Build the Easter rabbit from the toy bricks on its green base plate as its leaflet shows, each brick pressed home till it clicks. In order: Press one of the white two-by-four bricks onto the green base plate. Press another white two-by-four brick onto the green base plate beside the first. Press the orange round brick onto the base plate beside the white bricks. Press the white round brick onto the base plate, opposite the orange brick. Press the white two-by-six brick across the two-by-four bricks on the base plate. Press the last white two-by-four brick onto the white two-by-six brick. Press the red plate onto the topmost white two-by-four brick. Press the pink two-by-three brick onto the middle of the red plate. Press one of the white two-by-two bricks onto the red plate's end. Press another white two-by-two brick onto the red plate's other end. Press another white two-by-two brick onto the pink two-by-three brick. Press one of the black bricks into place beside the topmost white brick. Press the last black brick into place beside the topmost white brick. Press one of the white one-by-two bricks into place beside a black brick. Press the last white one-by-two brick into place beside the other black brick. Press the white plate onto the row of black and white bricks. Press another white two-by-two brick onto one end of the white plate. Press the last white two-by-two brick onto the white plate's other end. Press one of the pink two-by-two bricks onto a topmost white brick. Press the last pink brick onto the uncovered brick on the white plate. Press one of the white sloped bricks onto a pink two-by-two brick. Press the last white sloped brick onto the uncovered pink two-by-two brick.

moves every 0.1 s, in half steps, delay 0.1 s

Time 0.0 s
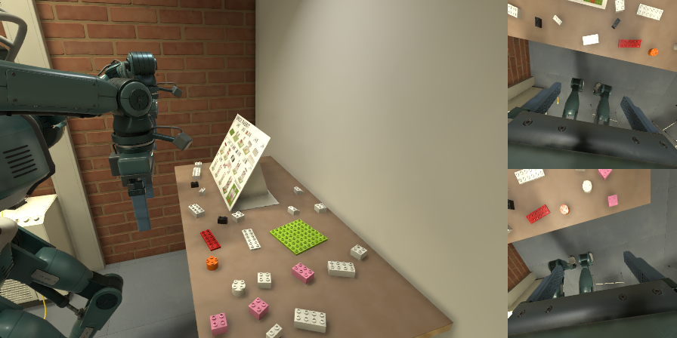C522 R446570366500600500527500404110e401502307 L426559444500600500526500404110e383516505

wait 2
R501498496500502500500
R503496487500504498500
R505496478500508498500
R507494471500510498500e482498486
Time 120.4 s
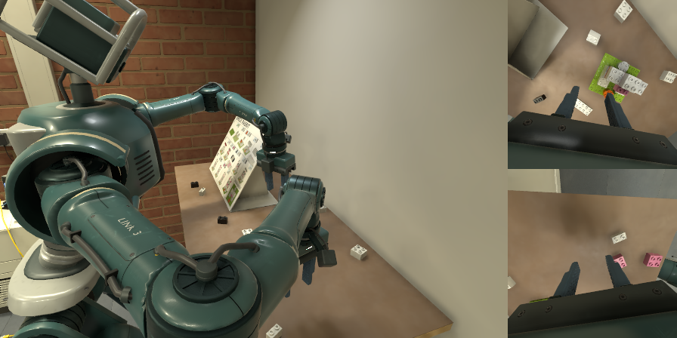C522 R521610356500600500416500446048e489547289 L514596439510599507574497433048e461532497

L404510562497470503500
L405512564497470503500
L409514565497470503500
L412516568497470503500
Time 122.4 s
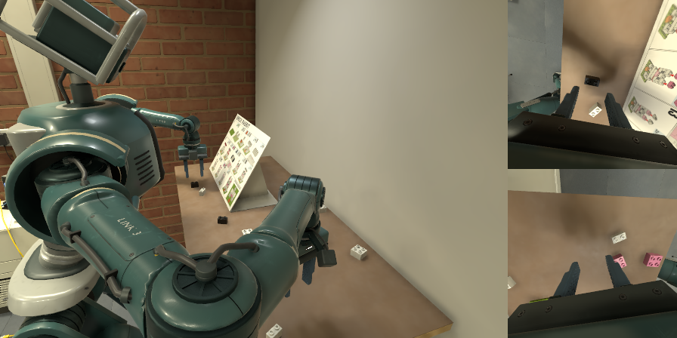C522 R521610356500600500416500446048e489547289 L439618512500600499597500526048e364552521

L497510505
hold
L500502500
hold
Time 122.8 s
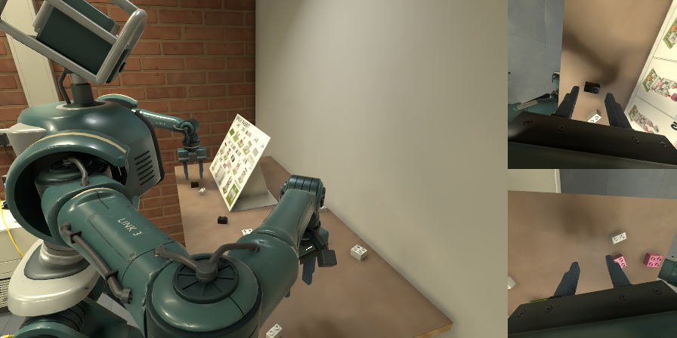C522 R521610356500600500416500446048e489547289 L438620513500600500596500527048e364552521

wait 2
L499512502
L497526505502500501500
L497534505
L500534502
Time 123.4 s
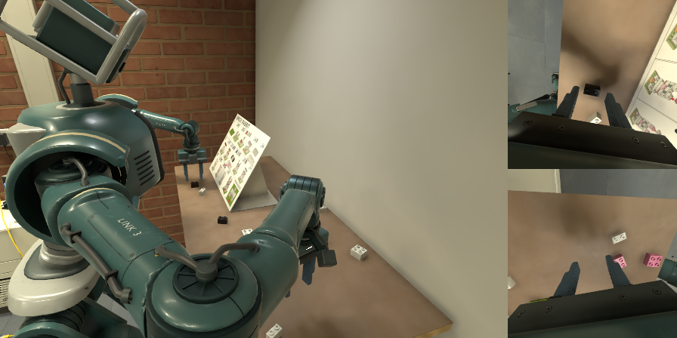C522 R521610356500600500416500446048e489547289 L438622514499600500596501527048e365551521

L500524500
L500514500
hold
hold
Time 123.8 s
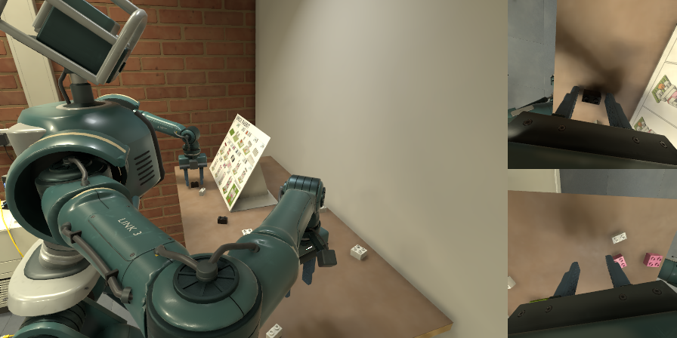C522 R521610356500600500416500446048e489547289 L438628514499600501596501527048e366551522

hold
L500500500500500500472
hold
hold
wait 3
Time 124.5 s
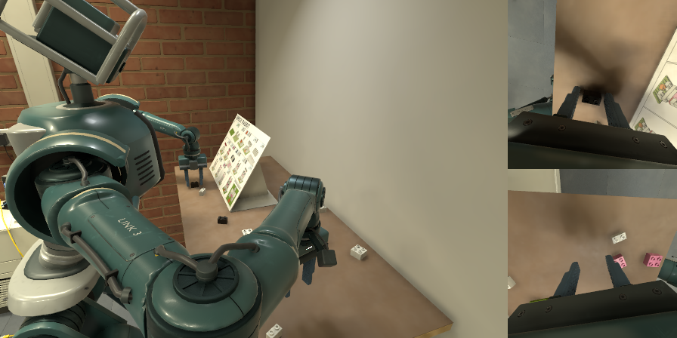C522 R521610356500600500416500446048e489547289 L438628514499600501596501527040e366551522

hold
hold
L501492498
L501476498
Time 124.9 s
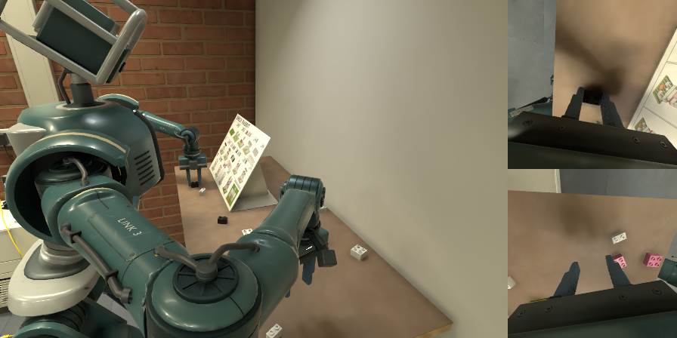C522 R521610356500600500416500446048e489547289 L438628514499600501596501527030e366551522

L506458490
L512446476500496500500
L525440454500494500500
L539440436500494500500
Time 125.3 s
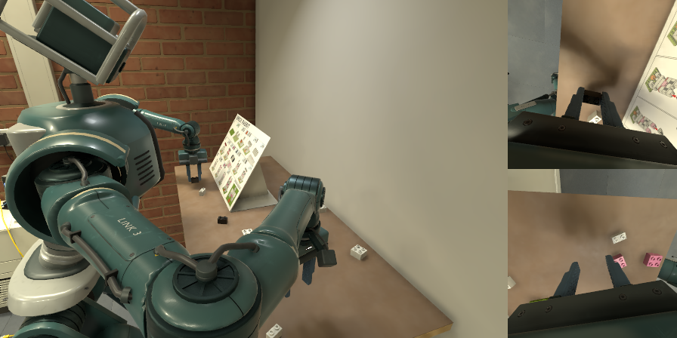C522 R521610356500600500416500446048e489547289 L439620511499600501596500528030e366551522

L549444424500494500500
L556450420500494500500
L562456418498494500500
L566460419498492500500e621462514
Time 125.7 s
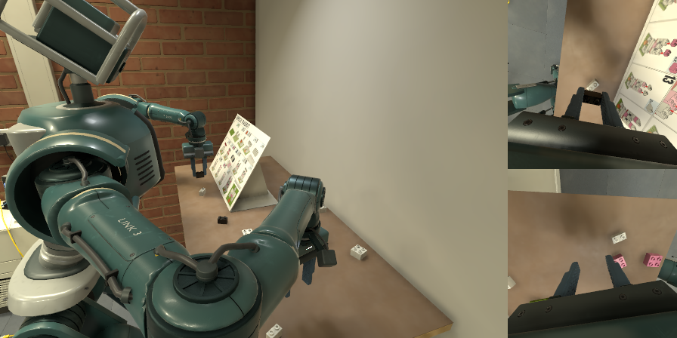C522 R521610356500600500416500446048e489547289 L449608496500600501595500532030e381547527

L567464423500492500500e623452504
L571466424500494500500
L573470423500494500500
L577472422500492500500
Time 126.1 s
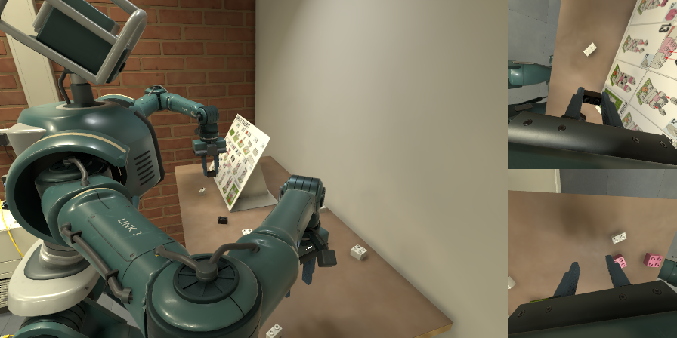C522 R521610356500600500416500446048e489547289 L466599477499600501593501537030e415536527

L580474426500492498500
L583474429498494499500
L586476433498494499500
L585480437500494498500e588476440
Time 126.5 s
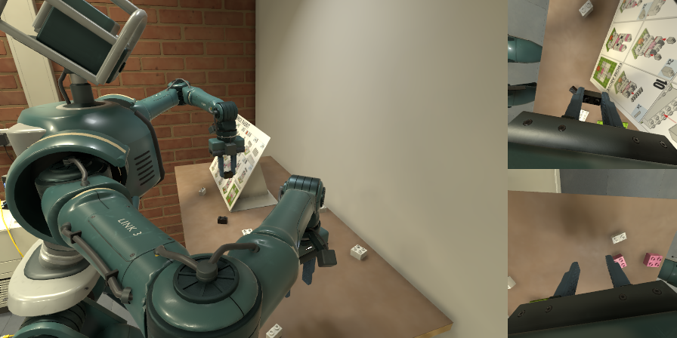C522 R521610356500600500416500446048e489547289 L480594463499600501591501542030e432532520

L585484439500494500500
L592484439500492500500
L594488441500492498500
L597492444500494498500
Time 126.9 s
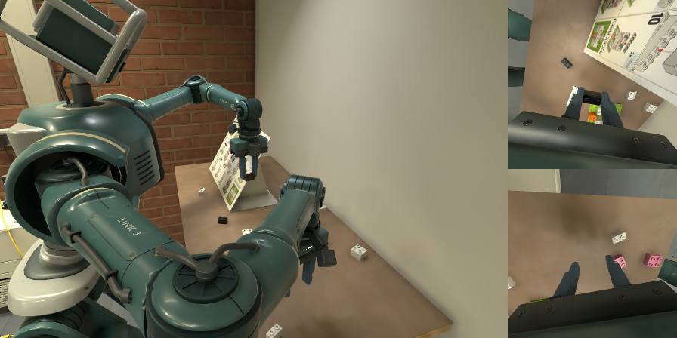C522 R521610356500600500416500446048e489547289 L502590448498600501588501547030e455528503

L598496448500494498500
L601504451500494498500
L595514459501494498500
L581522469501494498500
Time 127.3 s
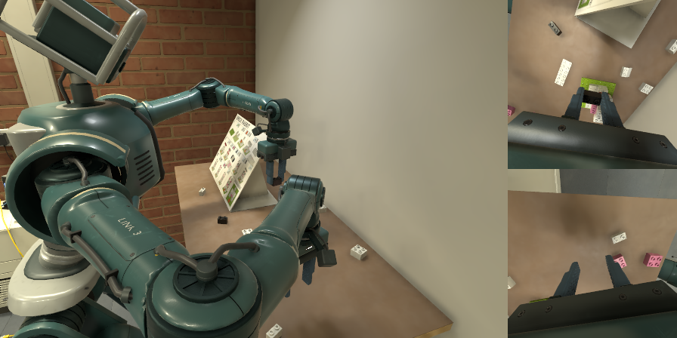C522 R521610356500600500416500446048e489547289 L520589438498600500586501551030e465530489

L561530480
L539534492500498498500
L522530498500498498500
L510520499
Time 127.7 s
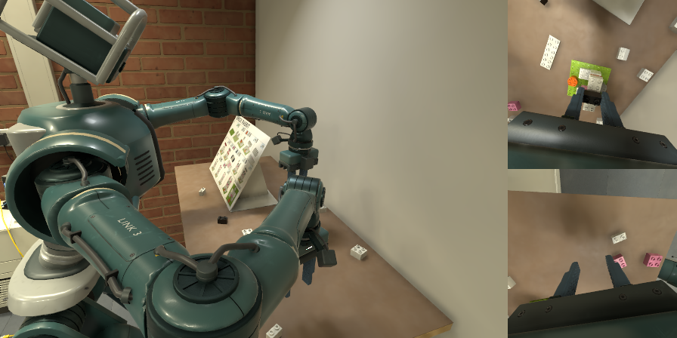C522 R521610356500600500416500446048e489547289 L533596433499600500584501554030e472536476

L504512501
L500506502
hold
hold
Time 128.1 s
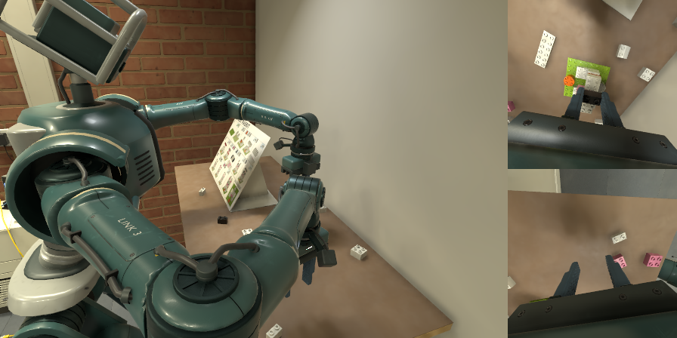C522 R521610356500600500416500446048e489547289 L534598433500600500584500554030e472537475

L500500500
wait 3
L499508502
L499516502502500500500
L499524502
